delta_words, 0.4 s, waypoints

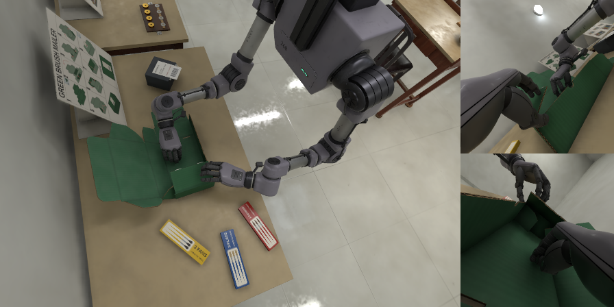R -70 924 367, 14 90 -42, 30 -44 -85, 0, tips 11 51 119, 20 48 125, 5 55 126, -11 51 122, -29 52 109. L 68 839 281, -66 74 10, 71 67 -21, 46, tips 17 -22 125, 24 -81 126, 5 -86 125, -14 -89 122, -37 -89 109. Base. Camera 1718, 15 91 40, 99 -17 0

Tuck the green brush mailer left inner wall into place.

R right 4 down 12 away 4 tipaway 1 cw 1 open 1t508520489i499484492m500486494r500500500l500500500 L left 7 down 2 cw 3 tipleft 2 close 7t499502499i499505499m500506500r501511500l502511500 B500500500
